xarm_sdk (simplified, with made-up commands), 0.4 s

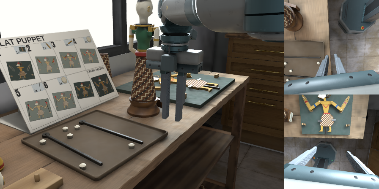R 416 -111 286, 0 0 -100, 0 -100 0, 128. L 363 484 96, 1 0 -100, -97 -23 -1, 24. Base. Camera -7 1042 365, 61 -73 -31, -77 -64 0
right.set_servo_cartesian([416.3, -111.0, 285.9, 179.8, 0.1, 0.0])
right.set_gripper_position(850)
left.set_servo_cartesian([362.9, 483.8, 96.2, -179.6, -0.2, -76.9])
left.set_gripper_position(159)
base.move(0.0, 0.0, 0.0)

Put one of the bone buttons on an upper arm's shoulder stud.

right.set_servo_cartesian([415.9, -112.0, 285.9, 179.9, 0.1, 0.0])
left.set_servo_cartesian([362.7, 483.0, 96.9, -179.6, 0.0, -76.9])
base.move(-1.6, 35.6, 0.0)
